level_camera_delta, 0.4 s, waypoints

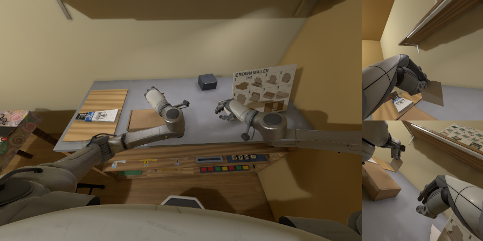R 192 480 403, -27 86 42, -47 -50 73, 12, tips 16 36 134, 25 64 135, 7 64 135, -11 65 131. L -135 445 501, -25 63 73, 64 68 -37, 0, tips 18 -47 132, 25 -54 135, 6 -54 134, -11 -46 129. Base. Head 5 53. Camera 1492, 0 80 60, 100 0 0

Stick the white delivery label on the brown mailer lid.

R499499499500500500499t500500500i499499500r500500500 L499500499500500500500t497475488i494523487m500507496r500499500 E501500
